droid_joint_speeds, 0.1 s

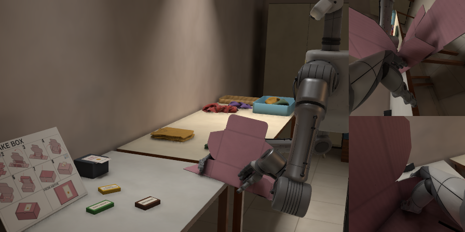R joints -2 27 -24 103 83 -20 -4, 534 -109 809, 18 87 -46, 95 -2 32, 42, tips 14 23 132, 25 80 135, 6 83 135, -11 75 132. L joints 3 37 -77 125 -30 -46 2, 338 22 816, 64 0 -77, -12 99 -9, 101, tips 9 10 133, 23 -105 137, 4 -109 136, -11 -113 132. Torso joints 800. Base. Camera -40 1653 1429, 38 -90 -19, -92 -39 2

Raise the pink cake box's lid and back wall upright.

[0.00, 0.00, 0.01, 0.00, 0.02, 0.00, -0.01, 0.58, 0.000, 0.000, 0.000, 0.000, 0.000, 0.000, 0.000, 0.000, 0.000, 0.000, 0.000, 0.000, -0.51, -0.46, -0.06, -0.46, -1.06, 0.16, 0.05, 0.00, 0.000, 0.000, 0.000, 0.005, -0.014, -0.006, 0.001, -0.003, -0.010, 0.000, 0.000, 0.000, -0.001, 0.000, 0.000, 0.00]
